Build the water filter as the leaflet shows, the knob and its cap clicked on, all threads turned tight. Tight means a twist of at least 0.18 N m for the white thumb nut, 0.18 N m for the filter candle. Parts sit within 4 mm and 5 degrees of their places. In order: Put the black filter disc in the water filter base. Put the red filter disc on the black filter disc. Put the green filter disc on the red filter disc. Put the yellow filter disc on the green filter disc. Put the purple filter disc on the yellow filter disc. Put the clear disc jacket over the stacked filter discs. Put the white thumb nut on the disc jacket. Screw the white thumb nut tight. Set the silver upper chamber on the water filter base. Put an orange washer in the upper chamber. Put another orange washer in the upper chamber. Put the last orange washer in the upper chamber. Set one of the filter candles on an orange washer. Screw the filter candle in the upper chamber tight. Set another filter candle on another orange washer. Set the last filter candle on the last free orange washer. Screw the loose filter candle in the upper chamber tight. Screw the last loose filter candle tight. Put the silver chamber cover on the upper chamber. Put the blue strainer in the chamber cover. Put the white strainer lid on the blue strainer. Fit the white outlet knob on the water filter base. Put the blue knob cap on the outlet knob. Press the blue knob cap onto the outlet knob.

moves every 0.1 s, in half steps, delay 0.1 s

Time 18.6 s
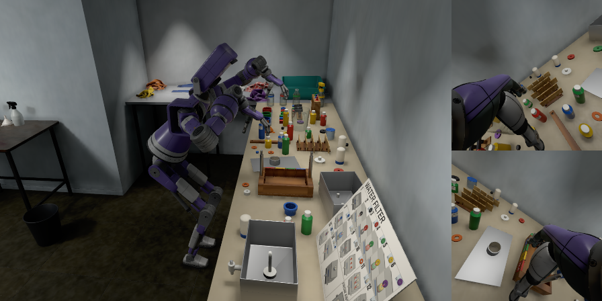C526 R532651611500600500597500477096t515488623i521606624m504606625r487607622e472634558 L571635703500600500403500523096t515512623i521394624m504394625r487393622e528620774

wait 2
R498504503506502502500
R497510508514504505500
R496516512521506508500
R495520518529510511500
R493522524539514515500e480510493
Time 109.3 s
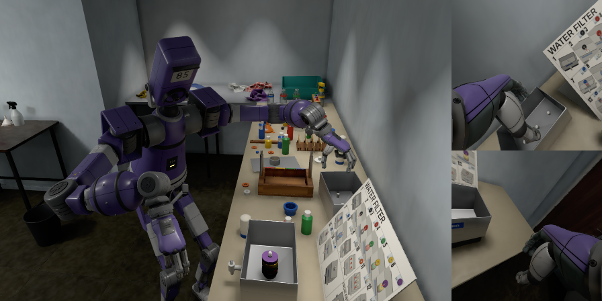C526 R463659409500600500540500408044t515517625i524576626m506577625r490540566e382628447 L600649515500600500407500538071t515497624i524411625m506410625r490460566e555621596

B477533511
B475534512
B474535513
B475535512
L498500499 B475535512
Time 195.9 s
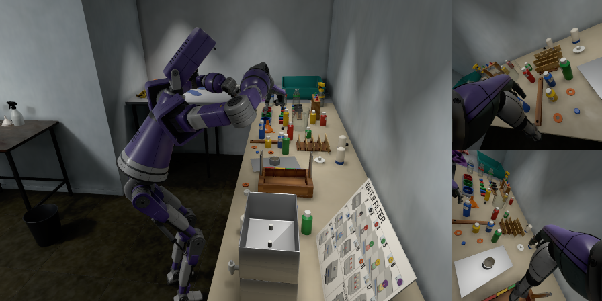C526 R553621602500600500582500558071t515488623i516605624m506544574r490540566e509593519 L530661687500600500406500466046t515496626i515413622m506456575r490459566e451613727

L554554455t500496493i500506490
L554554455t500491486i500503494
L554552457t500489483i500502498
L553552459t500492490i500500499
L553554456t500497502i501506499m500500498r500500499
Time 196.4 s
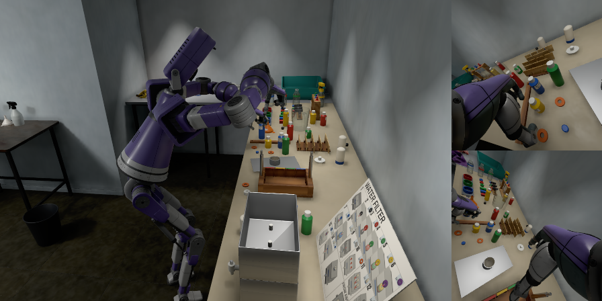C526 R553621602500600500582500558071t515488623i516605624m506544574r490540566e509593519 L545675675500600500406500466031t516485610i516423607m506456575r490459566e467620716

L553554456t500502501i500501500m500500499r500501500e550524449
L551554458t500499498i500502499
L542552468t501491494i501505498m500500498r500500498
L528550478t500498496i500498500m500500501r500500501
L514544490t500499500i500502500m501500500r500499500
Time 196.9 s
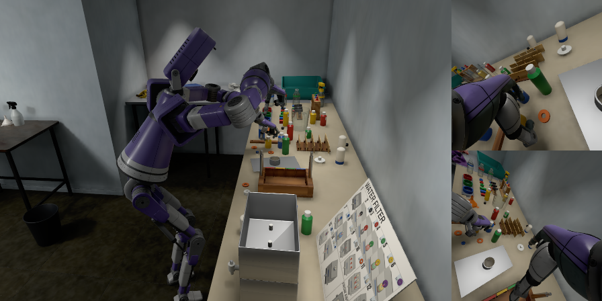C526 R553621602500600500582500558071t515488623i516605624m506544574r490540566e509593519 L558690665500600500406500466023t516480608i517428606m506456573r490460565e478628704

L504534498t500504499i499496501m500500502r500500502
L499520502500500500500
L498508499
hold
hold
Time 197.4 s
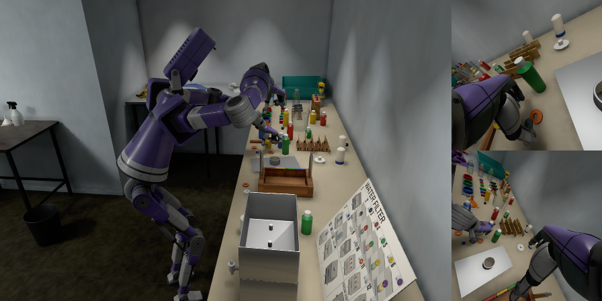C526 R553621602500600500582500558071t515488623i516605624m506544574r490540566e509593519 L559696664500600500406500466027t516483606i516424607m506456575r490460566e478630703

L500524503
L502548504
L500556503e501524488
L500544500e501516488
L499526502
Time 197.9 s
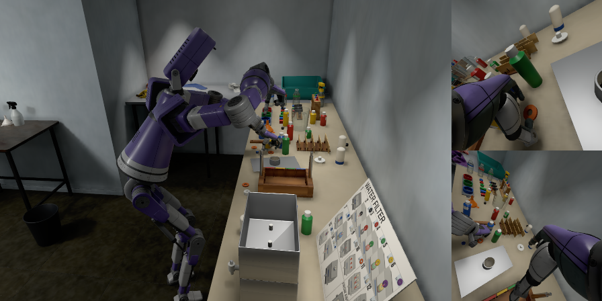C526 R553621602500600500582500558071t515488623i516605624m506544574r490540566e509593519 L559706664500600500406500466027t516483606i516424607m506456575r490460566e478635700

L500510500
hold
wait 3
L499502502
hold
L500502500
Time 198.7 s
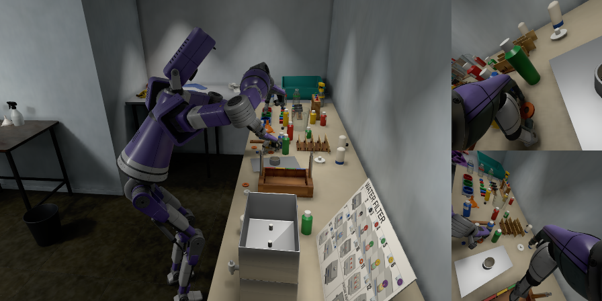C526 R553621602500600500582500558071t515488623i516605624m506544574r490540566e509593519 L559708665500600500406500466027t516483606i516424607m506456575r490460566e478636700

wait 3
Lt500495500i500504501
hold
Li500505500
Li501505500
Lt501499500i501505500
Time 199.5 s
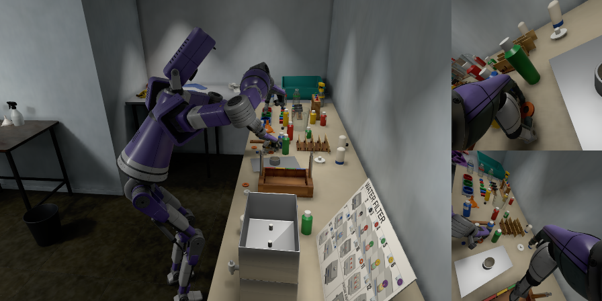C526 R553621602500600500582500558071t515488623i516605624m506544574r490540566e509593519 L559708665500600500406500466020t516478606i517429608m506456575r490460566e478636700

Li501505500
Lt500497500i500505500
L500502500t499500500i500501500
Lt500497499i500502499m500500498r500500498
L500504500i501503498m500500497r500500497
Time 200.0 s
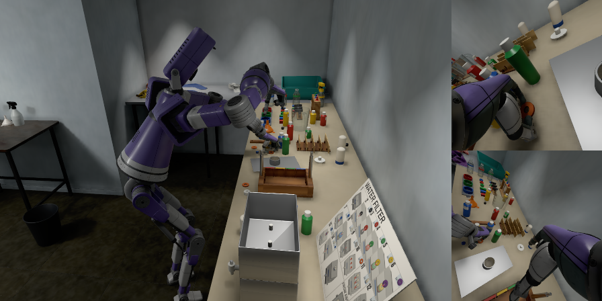C526 R553621602500600500582500558071t515488623i516605624m506544574r490540566e509593519 L559708665500600500406500466018t517477607i517433608m506456575r490460566e478636700

Lt501495499i501505498m500500497
Lt500497499m500500497r500500497
Lm500500497r500500497
Lm500500497
Lm500500497r500500497
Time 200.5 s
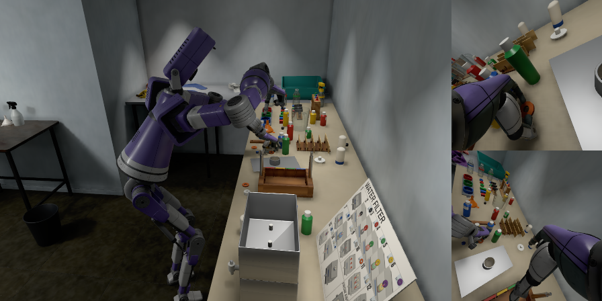C526 R553621602500600500582500558071t515488623i516605624m506544574r490540566e509593519 L559708665500600500406500466016t517476606i517432608m506456570r490460562e478636700

hold
Lm500500497r500499498
Rt500510501i499495501 L500498500
Rt500515501i499489501 L500490500
Rt501515499i500489501 L500482500m500499498r500499498
Rt500511494i500488495 L500476500
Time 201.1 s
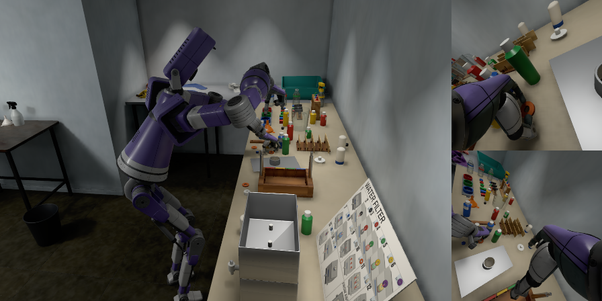C526 R553621602500600500582500558056t515499624i515597625m506544574r490540566e509593519 L559706665500600500406500466016t517476607i517432608m506456566r490459559e478635701

Rt500511488i500488489 L498462503
Rt501511485i501487483 L494440508
R497512515t500505491i501490487 L485418521499502502500
R491534540500502500500t501505493i501497493 L471404541499504504500e471442553
R486556568t500502499i500500501 L463396557499504504500e460434560
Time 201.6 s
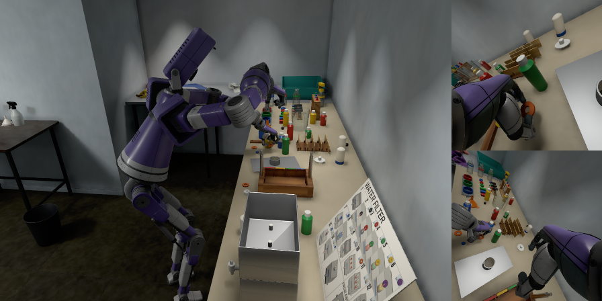C526 R552623605500600500582500557031t516514610i516578609m506544574r490540566e511593521 L557691668499600500406499467017t517476607i517432608m506455564r490458557e474626709

R484570586500502500500t500508498i500495501m500500498r500501499 L459394562498504506500e453436557
R482578595500504500500t500500499i499500500m499500500r500500501 L458390561498504506500e446440553
R482580599t500505499i501494497m500500499r500500499 L459386559498504506500e446444545
R481586601500502500500t501510497i502489494m500500497r500500497 L458388561498504506500e445450540
R481584601500504500500t500499499i500501499m500500501r500500501 L456388562498504506500e444450534
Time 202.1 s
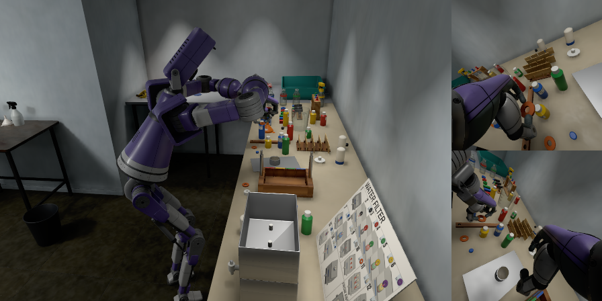C526 R548643629500600500583500555024t516519607i516574608m506544573r490540565e522596542 L545661684495600499405495470017t517476607i517432608m506455564r490458557e460611722

R482580599r500500501 L459392559498504506500e450454526
R480584598501502498500 L460394557498504506500e455458520
R481582597501504498500 L466408549498504506500e464466514
R482582599 L473428539499504504500e475470507
R482584599502504501500 L483458525e488484504
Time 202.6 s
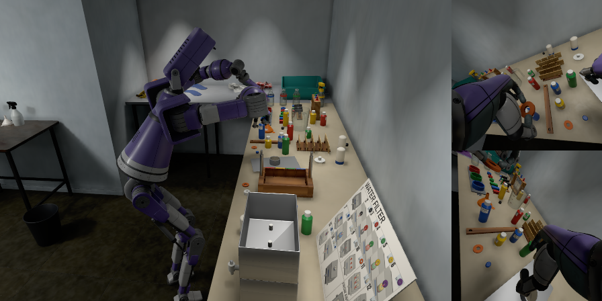C526 R542666655500600499585500553027t516518606i516576607m506544574r490540566e528605571 L535634698491600497404491474017t517476607i517432608m506455564r490458557e449600727

R482580599 L495480511
R484580596501502498500
R487580588501504498500
R489576568e471550577 L500500500
R495568535
